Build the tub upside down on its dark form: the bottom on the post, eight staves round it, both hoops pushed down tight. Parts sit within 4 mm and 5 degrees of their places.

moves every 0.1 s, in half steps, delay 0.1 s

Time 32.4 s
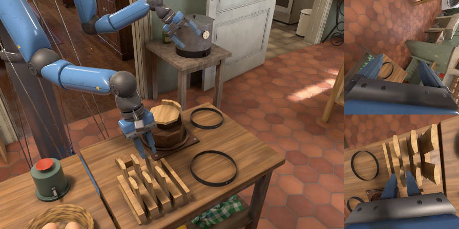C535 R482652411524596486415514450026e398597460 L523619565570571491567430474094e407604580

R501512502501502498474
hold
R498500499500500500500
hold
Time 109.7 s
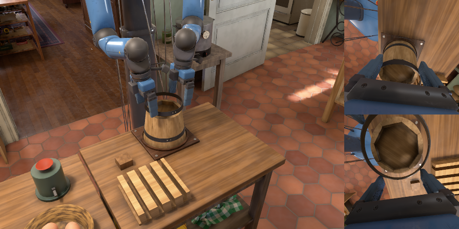C535 R477646465508600505553500415094e433603530 L507647484492600495553500415094e523602565

R509544506506500491500 L491536494498500499500
R507546506 L491540494
R507540506 L490534491
R507528506 L491524494
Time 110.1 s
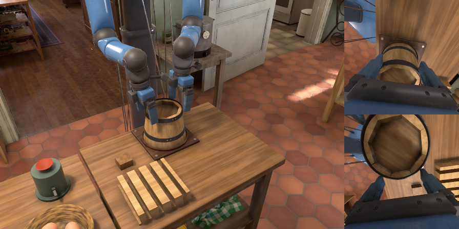C535 R477654465511599507553500415094e432603531 L507654484494600497553501416094e523601564

R509518506 L491514494
R509510506 L491508494
R507506506 L492504492
hold
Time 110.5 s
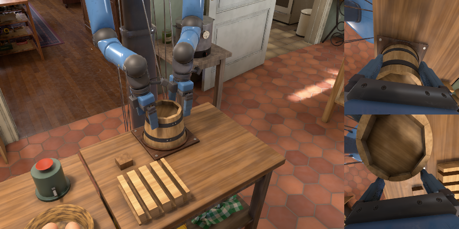C535 R477659465511599507553500415094e432603531 L507658484494600496554500416094e523601565

hold
hold
R505504505502500499500 L493502494
R501502502 L497500497497502505500
R496496499500500500500 L502496501
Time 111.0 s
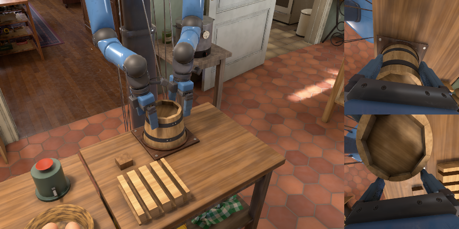C535 R477659465511599507553500415094e432603531 L507658484493600496553500415094e523602565

R489484495499500502500 L509486504497500505500
R480458489499500504500 L519462513
R475434485 L528438520498500501500
R470424482 L539426527498500501500
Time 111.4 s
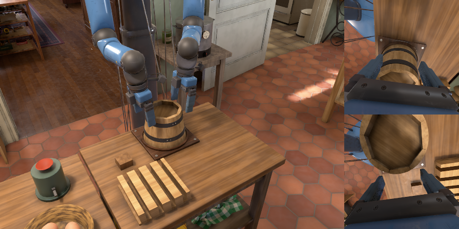C535 R474652463510599506553500415094e432603530 L510653485490599494553500415094e524602568

R464428478 L547426533
R473452483 L542440528
R486476490 L530460520
L516480510
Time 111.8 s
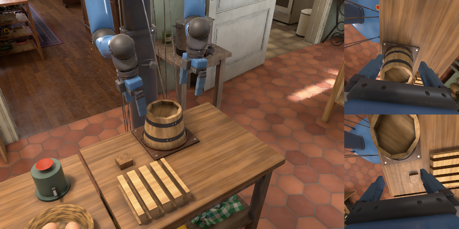C535 R468640460510599506553500415094e432602527 L519638491489599493553499415094e525603572

R498498499
L500498500
hold
hold
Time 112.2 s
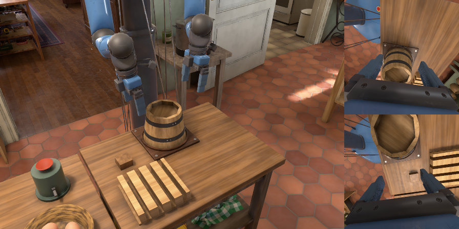C535 R468639459510599507553500415094e432602527 L520637492490599493553500415094e526603572

hold
hold
hold
hold
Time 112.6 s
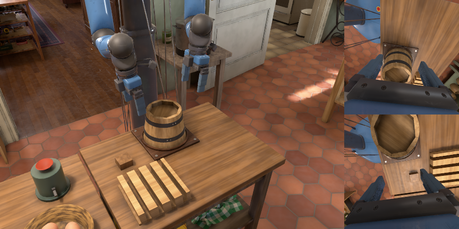C535 R468639459510599507553500415094e432602527 L520637492490599493553500415094e526603572

hold
R500498500
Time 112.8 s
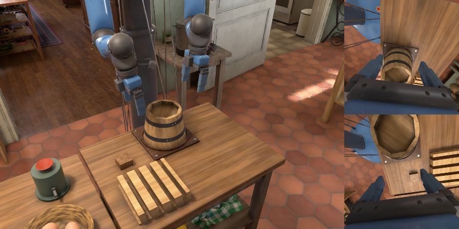C535 R468639459510599507553500415094e432602527 L520637492490599493553500415094e526603572

hold
hold
hold
R500500500
done
